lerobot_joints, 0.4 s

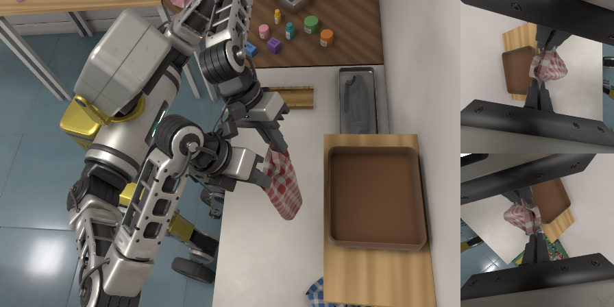R joints 122 37 -73 103 100 -99 -16, 426 -111 519, 50 17 -85, 87 -11 48, 3. L joints 137 14 -94 86 111 -83 -24, 433 -32 516, 46 -18 -87, -87 11 -48, 3. Torso joints 445. Base. Camera 592 -376 1222, -30 38 -88, 92 34 -17
{"right_j1.pos": 122.1, "right_j2.pos": 37.4, "right_j3.pos": -72.6, "right_j4.pos": 102.5, "right_j5.pos": 99.5, "right_j6.pos": -99.0, "right_j7.pos": -16.3, "right_grip.pos": 2, "left_j1.pos": 137.1, "left_j2.pos": 13.6, "left_j3.pos": -93.6, "left_j4.pos": 86.0, "left_j5.pos": 111.5, "left_j6.pos": -82.6, "left_j7.pos": -24.1, "left_grip.pos": 2, "t1.pos": 444.6, "forward.pos": 0.0, "left.pos": 0.0, "turn_left.pos": 0.0}

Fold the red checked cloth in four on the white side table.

{"right_j1.pos": 120.8, "right_j2.pos": 41.1, "right_j3.pos": -74.4, "right_j4.pos": 111.7, "right_j5.pos": 101.9, "right_j6.pos": -101.2, "right_j7.pos": 0.9, "right_grip.pos": 4, "left_j1.pos": 130.2, "left_j2.pos": 13.1, "left_j3.pos": -91.5, "left_j4.pos": 87.6, "left_j5.pos": 113.2, "left_j6.pos": -80.4, "left_j7.pos": -33.9, "left_grip.pos": 0, "t1.pos": 444.7, "forward.pos": 0.0, "left.pos": 0.0, "turn_left.pos": 0.0}
